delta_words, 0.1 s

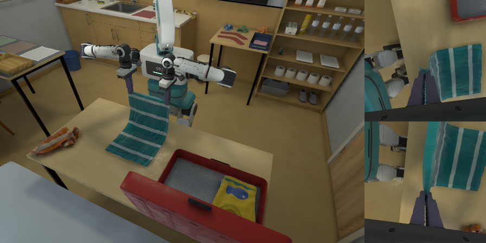R -300 723 1030, 1 100 -5, -40 -4 -91, 4. L -66 722 928, -5 100 -3, -40 -4 -91, 4. Base. Camera 968, 2 69 73, 100 -3 0

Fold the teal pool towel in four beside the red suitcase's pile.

R left 5 down 6 near 11 tipaway 1 close 2 L left 4 down 6 near 11 tipaway 1 close 4 B500500500
